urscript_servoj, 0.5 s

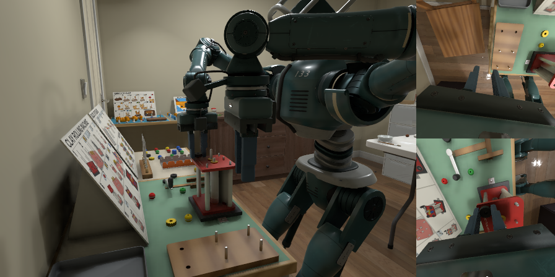R joints 118 6 -120 90 -59 66 160, 438 16 159, 0 1 -100, -100 -1 0, 24. L joints 126 63 -120 96 -74 91 19, 454 371 227, 0 0 -100, -17 -99 0, 29. Torso joints 365. Base. Camera 633 746 372, -29 -93 -22, -95 30 -1
servoj([2.0596, 0.1026, -2.0870, 1.5747, -1.0369, 1.1587, 2.7884]) # right
rq_move(199) # right
servoj([2.1939, 1.1006, -2.0900, 1.6679, -1.2951, 1.5962, 0.3315]) # left
rq_move(189) # left
set_torso([0.365])
set_base([0.000, 0.000, 0.0000])

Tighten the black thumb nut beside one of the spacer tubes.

servoj([2.0640, 0.1023, -2.0891, 1.5748, -1.0337, 1.1593, 2.8075]) # right
rq_move(165) # right
set_base([0.000, 0.000, 0.0001])
